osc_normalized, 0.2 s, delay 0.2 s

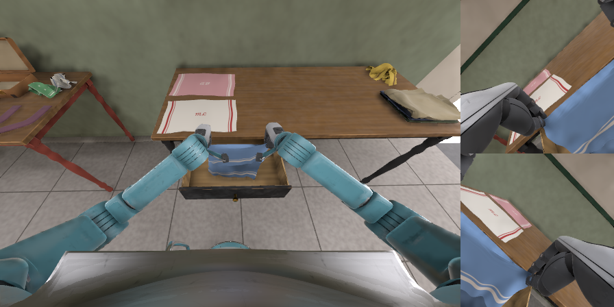R 510 -147 933, 30 1 -95, 95 3 30, 0, tips 15 31 124, 21 45 124, 4 43 124. L 502 87 933, 29 1 -96, -96 -2 -29, 0, tips 13 -42 123, 22 -47 124, 5 -43 123. Base. Head 0 55. Camera 124 0 1401, 57 0 -82, 0 -100 0

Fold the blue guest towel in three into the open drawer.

[0.080, 0.001, -0.060, 0.000, -0.020, 0.001, 1.00, 0.000, 0.000, 0.000, 0.000, 0.000, 0.000, 0.000, 0.000, 0.000, 0.080, -0.002, -0.061, 0.002, -0.022, -0.002, 1.00, 0.000, 0.000, 0.000, 0.000, 0.000, 0.000, 0.000, 0.000, 0.000, 0.000, 0.000, 0.000, 0.000, 0.000]
